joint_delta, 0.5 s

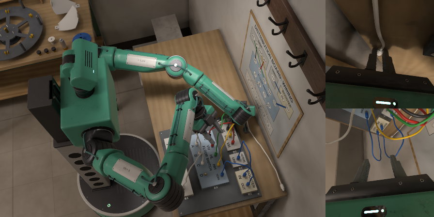R joints 130 42 -110 120 82 -102 -65, 547 -265 294, 45 -48 -75, 73 68 0, 49. L joints 87 -16 -117 35 71 -89 -50, 773 -7 6, 33 59 -74, -93 31 -17, 14. Torso joints 605. Base. Camera 351 -818 1542, 0 50 -87, 98 -16 -9

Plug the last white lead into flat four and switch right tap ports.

R488471505480504500513511 L510510506519504489498486 B500500500
